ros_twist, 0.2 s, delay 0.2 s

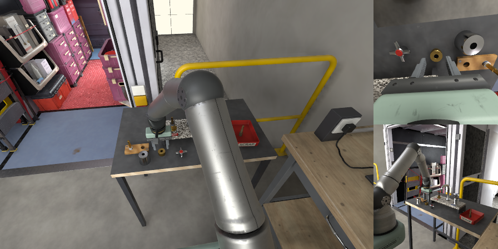R 572 182 55, 0 0 -100, 2 100 0, 50. Base. Head -8 44. Camera 14 138 735, 71 -11 -70, -15 -99 0

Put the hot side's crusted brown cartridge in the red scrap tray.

twist: {linear: {x: 0.137, y: -0.084, z: 0.213}, angular: {x: 0.00, y: 0.00, z: 0.00}}
gripper: {position: 0.028}
cmd_vel: {linear: {x: 0.000, y: 0.000}, angular: {z: 0.00}}
head: {pan: 0.00, tilt: 0.00}
